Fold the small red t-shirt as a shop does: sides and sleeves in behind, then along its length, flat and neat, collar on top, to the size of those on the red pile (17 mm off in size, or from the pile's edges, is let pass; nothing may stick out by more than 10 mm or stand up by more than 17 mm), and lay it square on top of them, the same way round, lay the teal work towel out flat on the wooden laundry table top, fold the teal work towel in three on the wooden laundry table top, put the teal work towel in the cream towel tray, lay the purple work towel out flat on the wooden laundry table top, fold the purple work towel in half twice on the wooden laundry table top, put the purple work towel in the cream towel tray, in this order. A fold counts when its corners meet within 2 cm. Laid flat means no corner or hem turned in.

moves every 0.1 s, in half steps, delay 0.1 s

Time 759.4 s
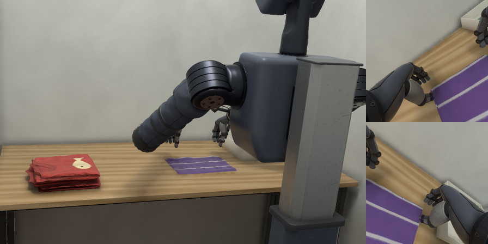C514 R548633699491600504470493595034t515522625i521572625m505571625r488572622l473574609e634582641 L501633685505600508530506405034t515477624i521429625m504429625r488428621l472426609e478599582

R496500493498506499500t500478500i500521500m500521500r500521500l500519498 L485494479500502500500
R494502490498508499500m500515500 L480492468500504500500t500502500
R491504487499512498500l500506498 L474490458501506498500
R490504483499516498500 L470488450501506498500
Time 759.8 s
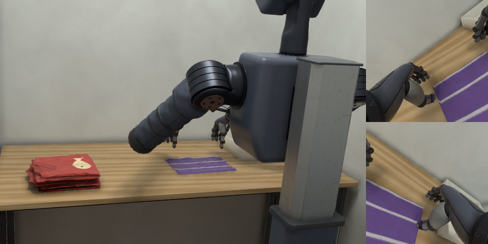C514 R547633698492600504475494597077t515501625i521593625m504593625r487594622l472594607e632583641 L497631679505599509528507404043t515482624i521424625m504424625r488423621l472422609e473600576

R489504480499518498500 L470490444501506498500
R487504480501518498500 L472490443501506498500e456494447
R483504479501518498500 L476492444501506498500
R482506481498520499500 L480496445499506498500
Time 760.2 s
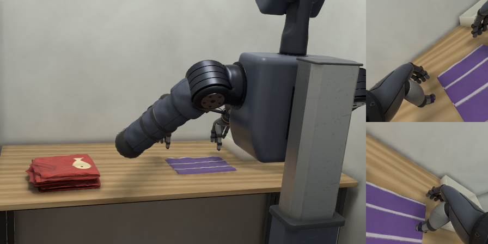C514 R544634693494600504488495599080t515499625i521594625m504594625r488595622l472596607e626585640 L491629667507599509524507403044t515482624i521424625m504424625r488423621l472422609e464599564

R479506478498520499500 L484498444499508496500
R478506475498520499500 L488498445
R476506475498518499500 L490500444499506498500
R476506475498518499500 L493504442499506498500
